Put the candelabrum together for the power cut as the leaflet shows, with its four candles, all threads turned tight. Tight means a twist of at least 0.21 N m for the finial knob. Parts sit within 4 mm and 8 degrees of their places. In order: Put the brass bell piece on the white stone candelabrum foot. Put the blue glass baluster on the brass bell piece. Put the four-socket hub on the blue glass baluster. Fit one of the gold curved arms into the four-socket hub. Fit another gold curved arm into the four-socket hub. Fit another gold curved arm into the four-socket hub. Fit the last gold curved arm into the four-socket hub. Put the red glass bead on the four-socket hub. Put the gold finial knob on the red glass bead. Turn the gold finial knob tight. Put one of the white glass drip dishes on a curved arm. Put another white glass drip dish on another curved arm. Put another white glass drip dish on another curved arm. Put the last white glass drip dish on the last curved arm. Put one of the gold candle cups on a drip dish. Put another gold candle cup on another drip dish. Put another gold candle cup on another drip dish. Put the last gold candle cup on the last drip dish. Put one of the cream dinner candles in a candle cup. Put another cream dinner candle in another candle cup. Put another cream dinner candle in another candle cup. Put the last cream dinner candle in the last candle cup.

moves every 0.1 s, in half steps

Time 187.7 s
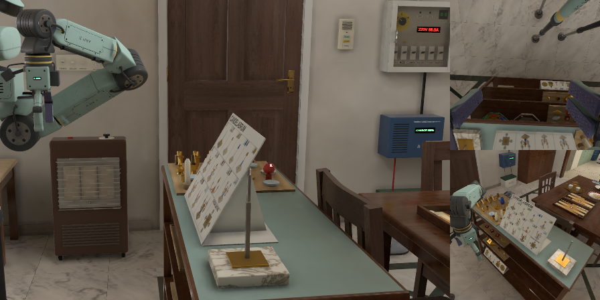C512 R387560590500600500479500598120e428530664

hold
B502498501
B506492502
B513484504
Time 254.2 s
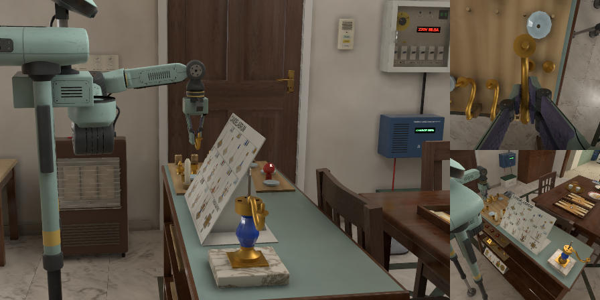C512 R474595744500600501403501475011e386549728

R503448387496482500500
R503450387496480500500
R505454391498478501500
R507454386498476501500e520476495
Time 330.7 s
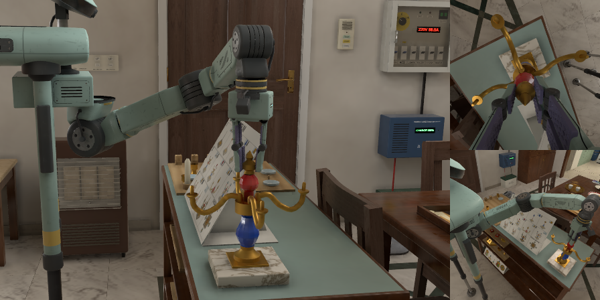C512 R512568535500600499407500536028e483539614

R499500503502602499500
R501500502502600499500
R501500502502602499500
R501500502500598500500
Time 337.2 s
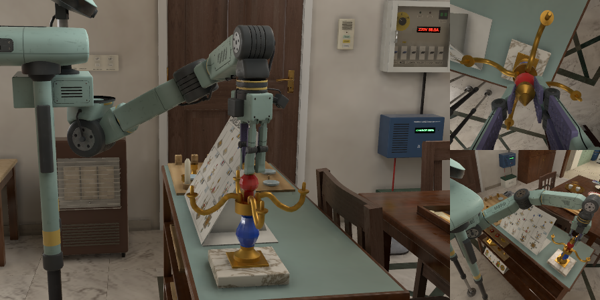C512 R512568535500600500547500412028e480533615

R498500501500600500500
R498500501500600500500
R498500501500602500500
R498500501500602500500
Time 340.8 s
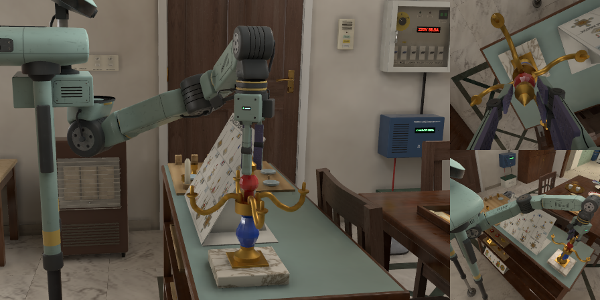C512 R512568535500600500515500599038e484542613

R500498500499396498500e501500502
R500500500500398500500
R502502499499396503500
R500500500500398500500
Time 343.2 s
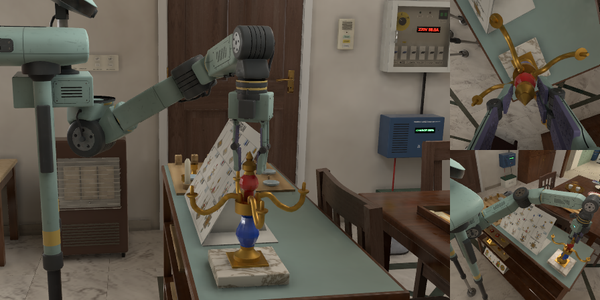C512 R512568535500600500597500477038e479531615

hold
hold
hold
R500500500500500500482
hold
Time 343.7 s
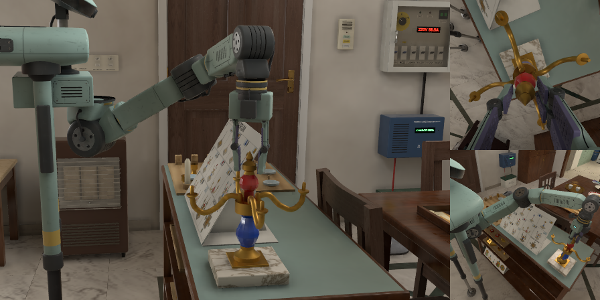C512 R512568535500600500598500481038e479530615

hold
hold
hold
hold
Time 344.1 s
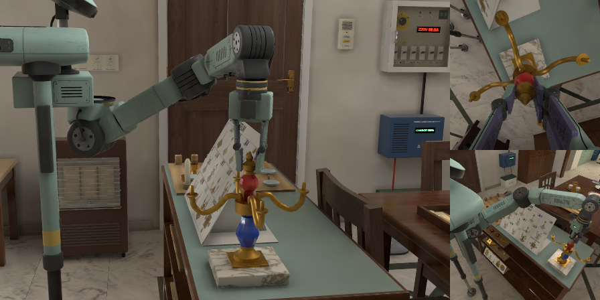C512 R512568535500600500598500481028e479530615

R500500500500524500500
R500500500500566500500
R500500500500594500500
R500500500500602500500
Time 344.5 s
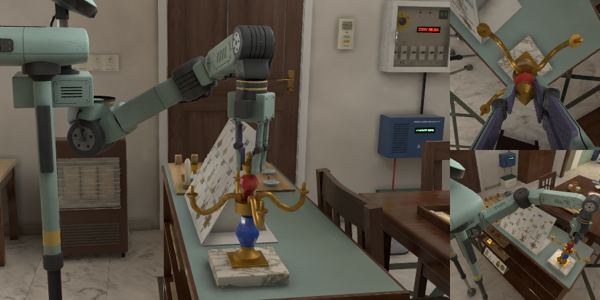C512 R512568535500600500582500443028e479532615

R500500500500604500500
R500500500500606500500
R500500500500604500500
R500500500500604500500
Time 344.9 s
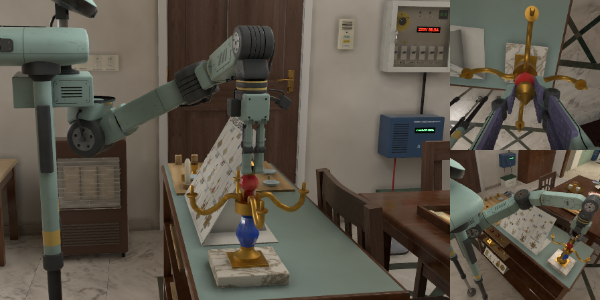C512 R512568535500600500516500401028e481534615

R500500500500602500500
R500500500500604500500
R500500500500604500500
R498500501500602500500
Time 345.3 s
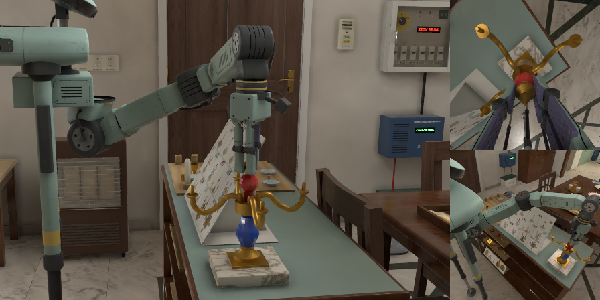C512 R512568535500600500441500419028e482536614

R498500501500602500500
R500500500500604500500
R500500500500604500500
R501500502500602500500
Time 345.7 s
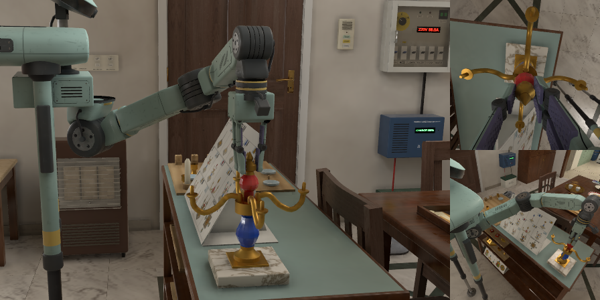C512 R512568535500600500401500484028e482538614

R501500502500604500500
R501500502500604500500
R500500500500590500500
R500500500500572500500
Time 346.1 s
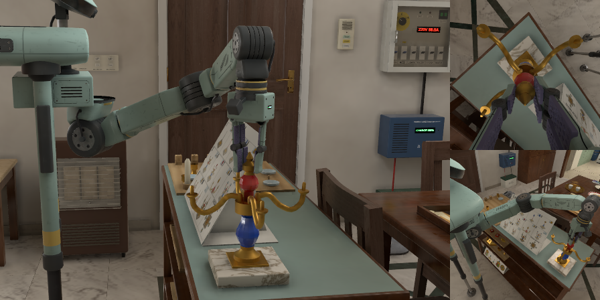C512 R512568535500600500417500556028e483540614

R501500502500556500500
R501500502500554500500
R501500502500552500500
R501500502500552500500
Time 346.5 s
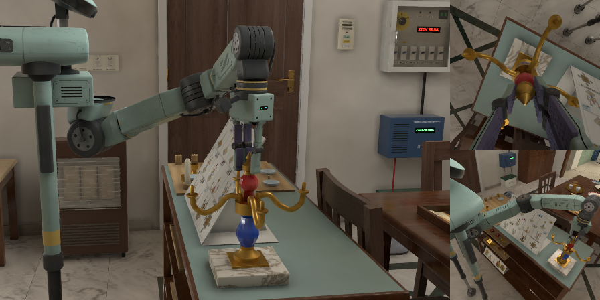C512 R512568535500600500447500585028e483541614

R501500502499546498500
R501500502501532497500
R500500500502522499500
R500500500500518500500
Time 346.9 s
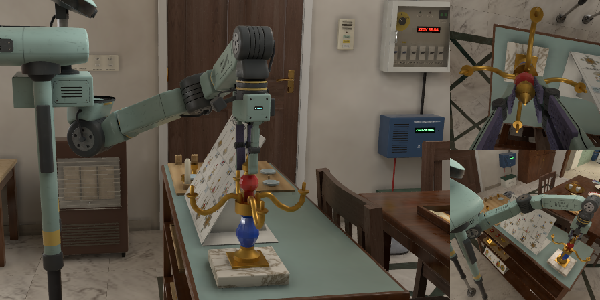C512 R512568535500600500470500595028e483541613

R500500500500518500500
R500500500500494500500
hold
hold
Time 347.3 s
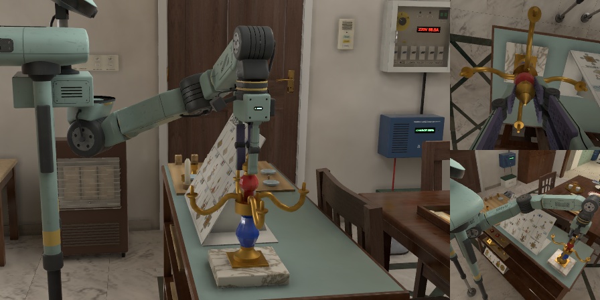C512 R512568535500600500471500596028e483541613

R500500500500498500490
hold
R500500500500510500500
R500500500500532500500
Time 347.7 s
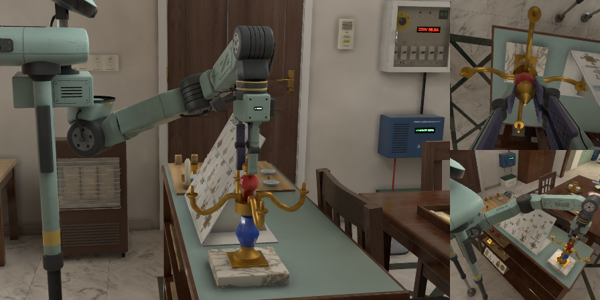C512 R512568535500600500473500596028e483541613

R500500500500538500500
hold
hold
R500500500499504498500
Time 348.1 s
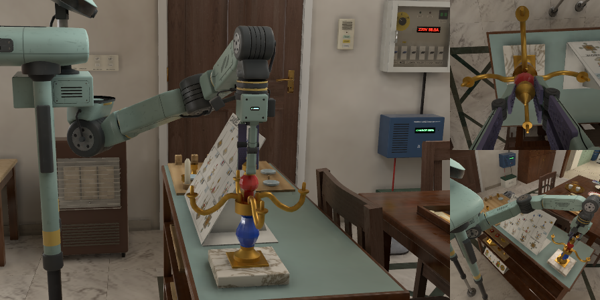C512 R512568535499600500488499599028e483541613

hold
hold
R500500500498502501540
R500500500498502501540
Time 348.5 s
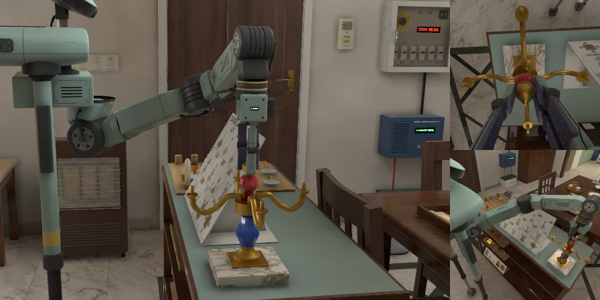C512 R512568535499600500489500599030e483541613

R500500500499502498540
R500500500
hold
hold
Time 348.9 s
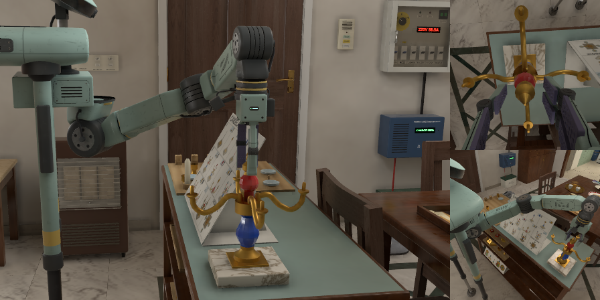C512 R512568535500600500490500600061e483541613

hold
hold
R488494499
R467484496
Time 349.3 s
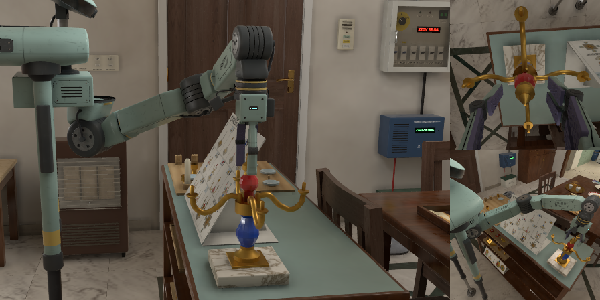C512 R511568535500600500490500600070e483541613

R455478500
R458478509
R465484533
R469488564501498502500
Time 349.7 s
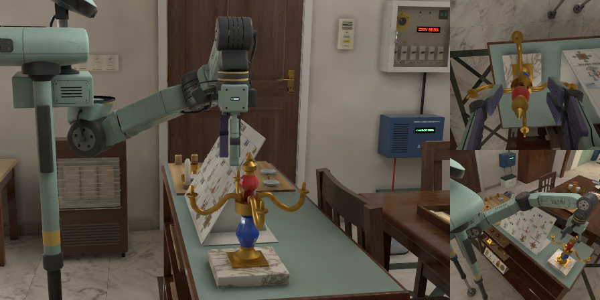C512 R502563537501600500490500600069e484539618

R473490591501494502500
R473492609499492503500
R475494617499490503500
R476494620501488502500e493482623
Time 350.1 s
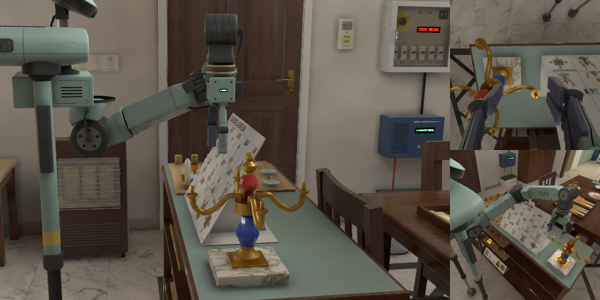C512 R496562559501600499485501599069e488539642

R476496620503488501500e483480624
R478496620501486502500e481496616
R481498621502486504500e478508611
R483498620502486504500e468508609
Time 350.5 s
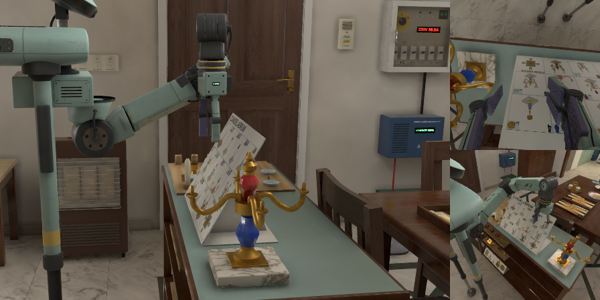C512 R491561586501600499475501597069e484537668

R485498621501484502500e447490615
R487500620501482502500e439494612
R488500622502482504500e434502606
R491502622502482504500e418498602
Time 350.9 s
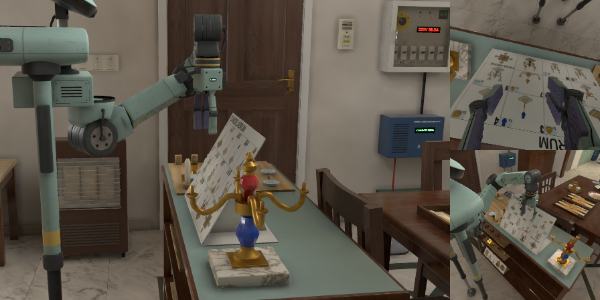C512 R488561612501600499463501593069e471537693

R490502621503482501500e417504594
R489502619503480501500e404500587
R490502621501480502500e399504580
R488502622501480502500e386500573
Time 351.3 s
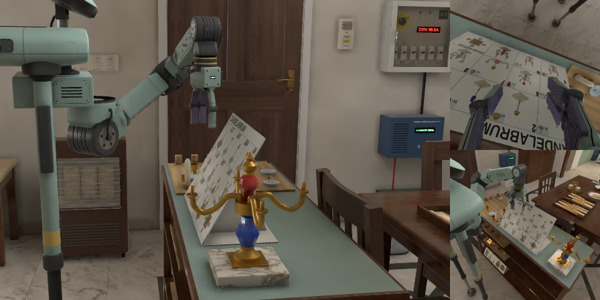C512 R485562638500600499450501586070e450538713

R487502620500480500500e384498559
R489504619502480499500e384498545
R491506618503482501500e385494534
R492508617501482502500e396498524
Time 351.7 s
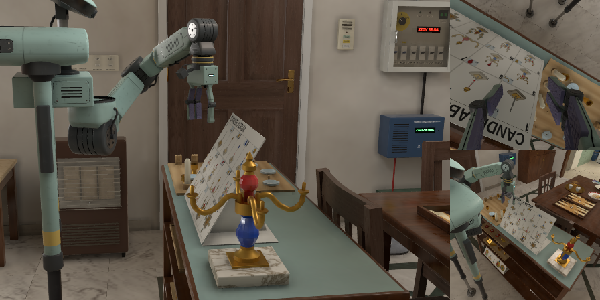C512 R483563664501600499438501578069e425538724

R496512620501480502500e403498516
R502516619502480499500e422502509
R514520616502480499500e451514508
R526526617502480499500e473520509
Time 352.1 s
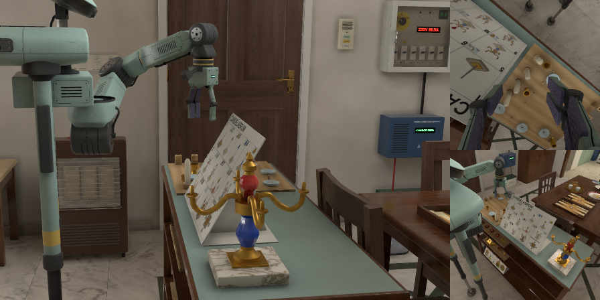C512 R483566690500600499427501568070e408540727

R537532609503482501500e482498500
R545538602502484499500e499494498
R553542601502484499500
R560546600502484499500
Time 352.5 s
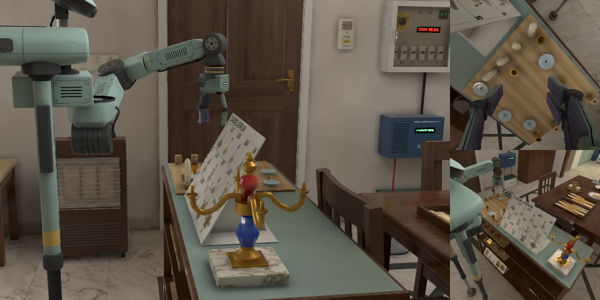C512 R492574714500600499418501558070e408541728

R560548595502484499500
R559548594504486498500
R561550593504486498500
R562552590502488499500
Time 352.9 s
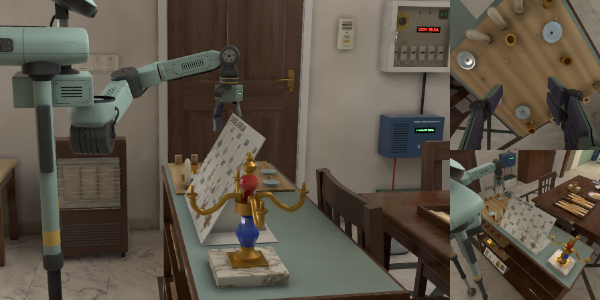C512 R505584734500600499413500548070e418547729

R562556592502490499500
R562556592503490496500
R558554587503492496500
R557558586
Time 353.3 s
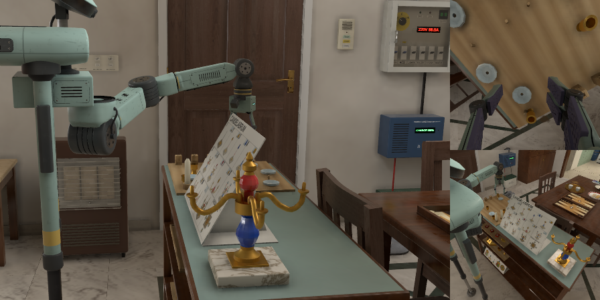C512 R516595752500600498409501542070e433554728

R549554569504498498500
R533546546
R521530525
hold
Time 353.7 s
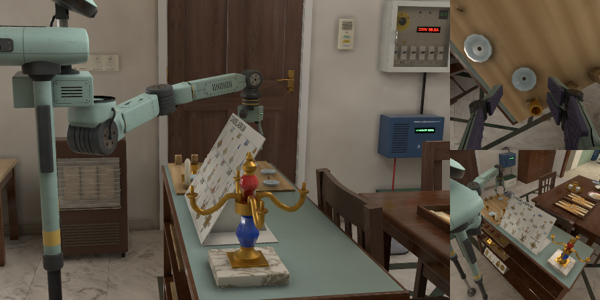C512 R524606766501600499409501541070e446559723

hold
R502500499
hold
hold
R502500499
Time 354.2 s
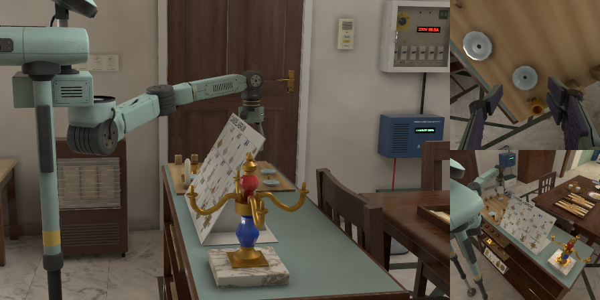C512 R525606766501600500409501541069e446559724

R504500500
hold
R502500499
hold
hold
